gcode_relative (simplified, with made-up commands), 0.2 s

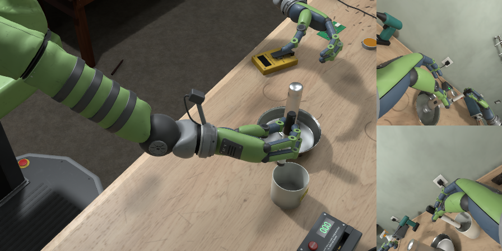R 827 235 196, 25 94 -25, 97 -25 2, 16, tips 15 26 147, 23 57 143, 6 58 143. L 742 469 191, 31 -94 -16, -95 -31 0, 69, tips 15 1 145, 24 -83 144, 6 -84 144. Camera 1082 -390 904, -42 53 -73, 79 61 -2

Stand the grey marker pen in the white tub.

T1 G91 G1 X12.4 Y-6.5 Z-2.0 A5.6 B-0.7 C-1.4 S1.4
T2 G91 G1 X0.0 Y0.0 Z0.0 A0.0 B0.0 C0.0 S69.6
